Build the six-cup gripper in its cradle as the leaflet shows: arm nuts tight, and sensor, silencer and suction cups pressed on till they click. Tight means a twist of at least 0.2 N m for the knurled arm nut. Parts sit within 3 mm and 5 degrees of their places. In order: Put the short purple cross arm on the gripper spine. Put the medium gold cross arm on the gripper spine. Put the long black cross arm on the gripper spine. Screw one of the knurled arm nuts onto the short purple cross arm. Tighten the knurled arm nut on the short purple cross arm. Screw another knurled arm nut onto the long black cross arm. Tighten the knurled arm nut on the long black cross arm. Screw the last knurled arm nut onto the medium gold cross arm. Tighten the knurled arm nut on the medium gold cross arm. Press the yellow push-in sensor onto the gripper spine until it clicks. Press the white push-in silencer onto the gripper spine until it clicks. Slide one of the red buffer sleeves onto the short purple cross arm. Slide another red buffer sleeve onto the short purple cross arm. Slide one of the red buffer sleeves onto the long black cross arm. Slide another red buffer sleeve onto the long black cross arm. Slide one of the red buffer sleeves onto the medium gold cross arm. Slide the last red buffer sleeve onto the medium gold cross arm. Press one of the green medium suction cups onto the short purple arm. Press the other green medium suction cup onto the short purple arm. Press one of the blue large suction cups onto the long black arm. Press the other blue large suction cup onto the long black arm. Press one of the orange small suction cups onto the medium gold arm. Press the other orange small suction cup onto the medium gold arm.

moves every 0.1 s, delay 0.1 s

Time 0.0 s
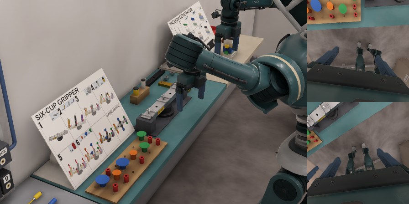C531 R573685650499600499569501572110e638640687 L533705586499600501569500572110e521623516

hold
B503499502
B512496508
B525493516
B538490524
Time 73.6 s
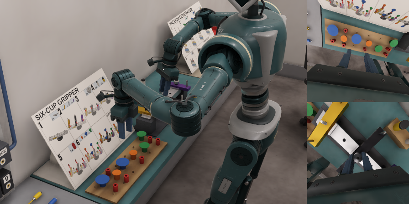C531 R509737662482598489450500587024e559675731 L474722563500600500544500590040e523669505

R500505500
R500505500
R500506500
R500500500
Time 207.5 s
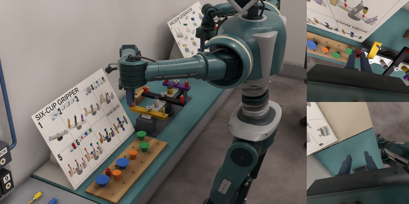C531 R564723736500600500579500439039e638662748 L476724625500600499537500593016e483655552

L504502536501506500500
L502508523500504500500
L501510512
L501507504
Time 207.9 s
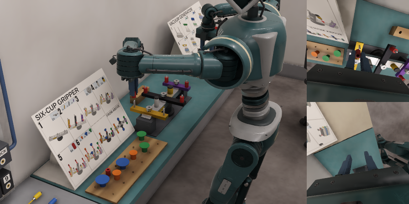C531 R564722736500600500579500439039e638663748 L478725640500600500545500589016e480656567

L500502501501500500500
L500500500
hold
hold
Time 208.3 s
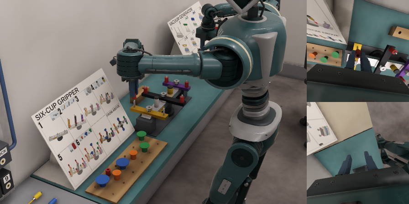C531 R564722736500600500579500439039e638663748 L478727641500600500546500589016e480657568

L500502499
L501505499
L501508499
L500510499
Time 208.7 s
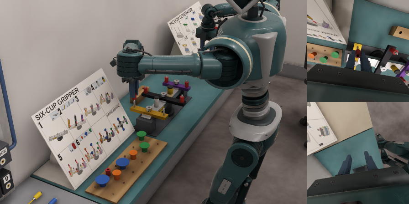C531 R564722736500600500579500439039e638663748 L478728641500600500546500589016e480657568

L500512500
L500514500
L500515500
L500514500
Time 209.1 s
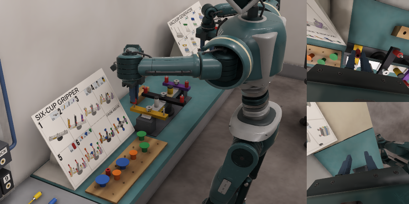C531 R564722736500600500579500439039e638663748 L478732641500600500546500589016e480659569

L500511500
L501509500
L500505500
hold
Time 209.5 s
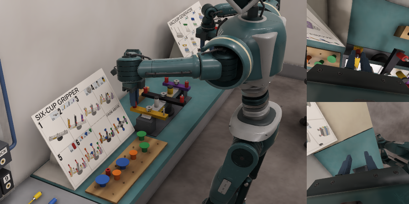C531 R564722736500600500579500439039e638663748 L478738641500600500546500589016e480662569

hold
L500501500500500500512
hold
hold
L500500500
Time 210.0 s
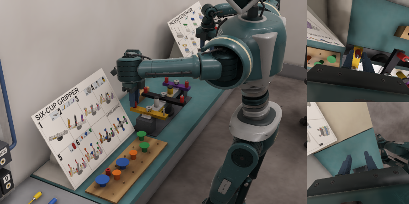C531 R564722736500600500579500439039e638663748 L478738641500600500546500589028e480662569

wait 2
L500492500
L500482500
L499469498
L498462493
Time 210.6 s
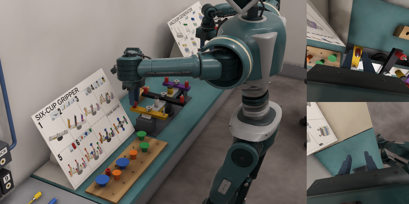C531 R564722736500600500579500439039e638663748 L478734641500600500546500589028e480661569

L494465481500498500500e503480479
L492476468499497500500
L488491453499496500500
L486503444500496500500
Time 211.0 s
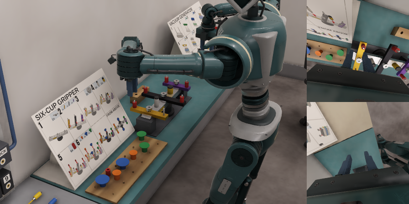C531 R564722736500600500579500439039e638662748 L476721634500600500544500590028e481653560

L485513439500496500500
L485518438500496500500
L485520438500495500500
L485520438499495500500
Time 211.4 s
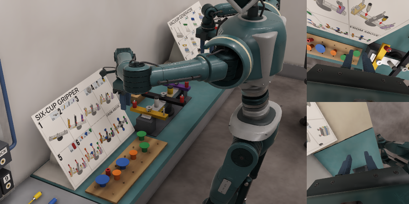C531 R564722736500600500579500439039e638662748 L470725609500600500538500592028e489656538

L485520438499495500500e529505462
L485520439500495500500e528504466
L485520440500495500500
L485521441499495500500
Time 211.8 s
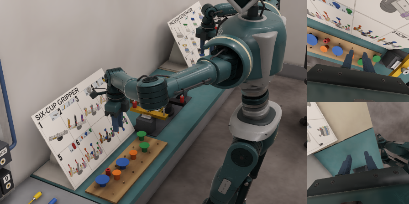C531 R564722736500600500579500439039e638662748 L464733583500600500531500595028e501659521

L486521446499495500500
L488520454500496500500
L492520464500496500500
L494519474
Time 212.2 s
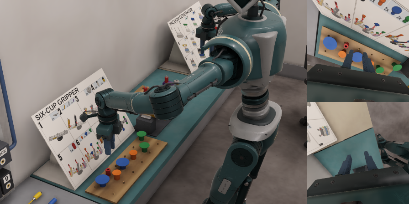C531 R564722736500600500579500439039e638662748 L459742561500600500525500597028e510661512

L496516485500498500500
L498512492
L499507497
hold
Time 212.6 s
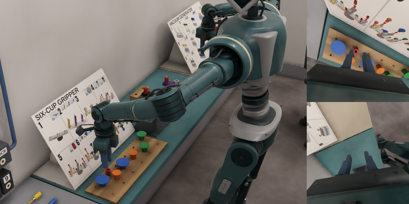C531 R564722736500600500579500439039e638662748 L457749553500600500522500598028e511662512

hold
hold
hold
L501504499
L502508497
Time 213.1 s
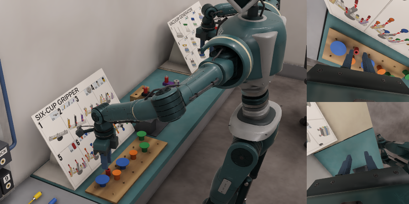C531 R564722736500600500579500439039e638662748 L457750552500600500522500598028e511662512

L502512497
L501513498
L501510499
L501506500
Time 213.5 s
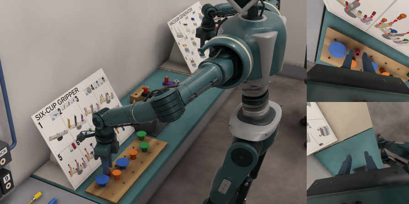C531 R564722736500600500579500439039e638662748 L457755551500600500522500598028e510663512

L501504500
L500503500
hold
hold
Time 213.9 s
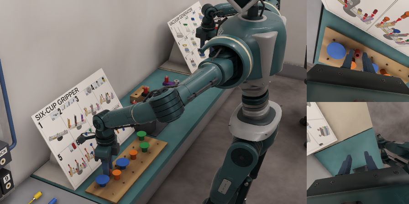C531 R564722736500600500579500439039e638662748 L458756551500600500522500598028e509663513

L500500500499500500472
hold
L500500500
hold
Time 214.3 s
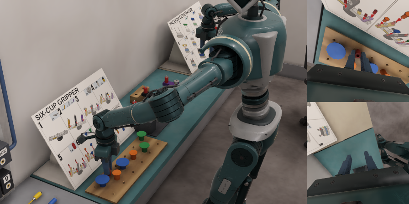C531 R564722736500600500579500439039e638662748 L458756552500600499522501598017e509663513

hold
hold
L500492500
L501482501
L504470506500499501500
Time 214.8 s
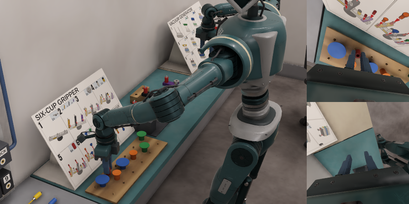C531 R564722736500600500579500439039e638662748 L458755551500600499522501598016e510663513

L510463515500498500500
L520463528500497500500
L529468541500496500500
L535476549500496500500
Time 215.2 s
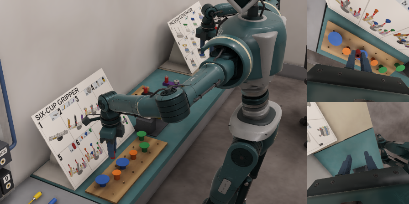C531 R564722736500600500579500439039e638662748 L464740560499600499519501598016e514661510

L537482553500496499500e484497511
Re500499500 L538485554500495499500e478495518
L539486555501494499500e472495523
L539486554501494500500e470495530
